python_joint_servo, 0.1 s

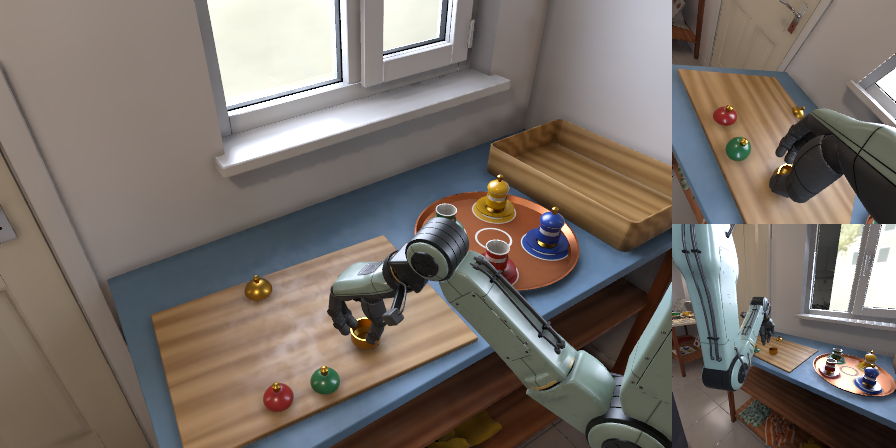R joints -23 -5 132 -2 -90 1, 462 176 865, 0 -1 -100, 93 36 0, 28, tips 20 32 149, 30 80 150, 8 80 150, -13 48 80. Torso joints 616. Base. Camera -27 502 1543, 69 -41 -60, -54 -84 -4
arm.servo_j([-0.402, -0.091, 2.300, -0.031, -1.567, 0.021])
arm.gripper.move(0.028)
arm.move_thumb(0.020, 0.032, 0.149)
arm.move_index(0.030, 0.080, 0.150)
arm.move_middle(0.008, 0.080, 0.150)
arm.move_ring(-0.013, 0.048, 0.080)
torso.move(0.616)
base.move(0.000, 0.000, 0.000)

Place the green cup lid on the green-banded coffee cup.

arm.servo_j([-0.515, -0.056, 2.237, -0.057, -1.539, 0.074])
arm.move_ring(-0.013, 0.049, 0.079)
